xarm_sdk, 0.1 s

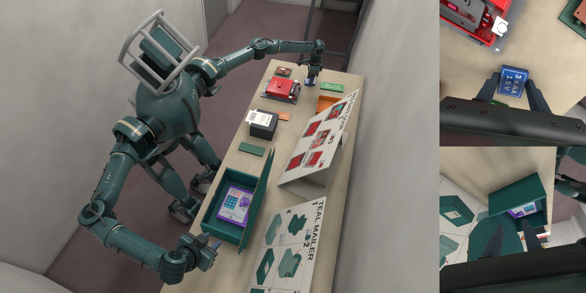R 497 -336 975, 0 66 -75, -100 0 0, 35. L 380 712 815, 1 0 -100, -49 87 -1, 52. Base. Camera 716 -503 1833, -39 45 -80, 81 58 -6
right.set_servo_cartesian([497.1, -335.9, 975.3, -179.6, 41.6, -89.6])
right.set_gripper_position(268)
left.set_servo_cartesian([380.2, 711.7, 815.3, -179.7, 0.2, -150.8])
left.set_gripper_position(399)
base.move(0.0, 0.0, 0.0)

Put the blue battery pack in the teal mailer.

right.set_servo_cartesian([497.1, -335.9, 975.3, -179.7, 41.7, -89.7])
left.set_servo_cartesian([380.1, 711.8, 815.3, -179.7, 0.2, -150.8])
left.set_gripper_position(90)
